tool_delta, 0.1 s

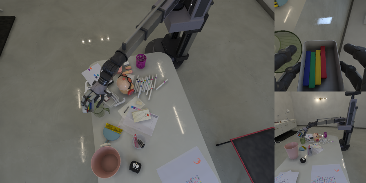R -234 843 332, -50 59 -64, -42 -80 -42, 82, tips 18 -49 147, 18 49 147, -18 40 148, -18 -40 148. Camera 1009, 4 89 45, 100 -4 0

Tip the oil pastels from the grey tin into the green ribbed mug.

R500501501500500486499t500500500i500500500m500491499r500509499
